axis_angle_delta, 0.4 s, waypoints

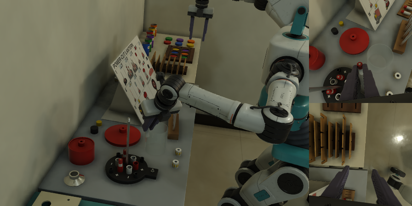R 590 -303 239, 0 0 -100, -96 -27 0, 58. L 418 493 149, 44 -29 -85, -55 -84 0, 13. Base. Camera -83 1420 819, 41 -78 -48, -87 -50 7

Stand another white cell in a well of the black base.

right position: 0.0 0.0 0.0; rotation: -0.71 -0.59 0.39 0.1
left position: -1.7 7.2 -3.7; rotation: -0.26 -0.60 0.76 24.6; gripper: 0.0
base: 0.0 0.0 0.0
